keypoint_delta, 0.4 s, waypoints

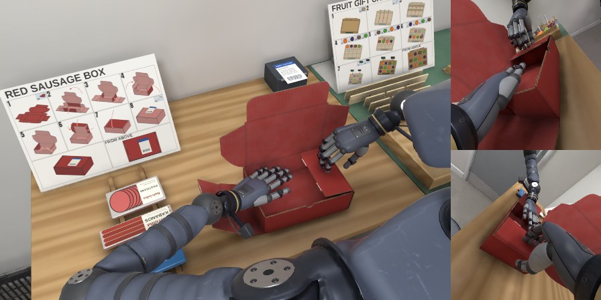R 263 740 610, -25 97 2, -92 -24 -30, 48, tips 15 15 125, 21 77 125, 4 78 126, -13 79 122, -27 81 109. L 80 825 548, 38 91 19, -65 41 -64, 29, tips 54 -104 74, 26 -144 97, 4 -153 102, -18 -145 97, -40 -123 85. Base. Camera 832, -3 74 67, 100 4 0

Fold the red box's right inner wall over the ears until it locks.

R485522479513491551503503545t500500500i500503500m500500500r500500500 L501506498499500496505496502t502501500m500500500r500501501l501500501 B500500500
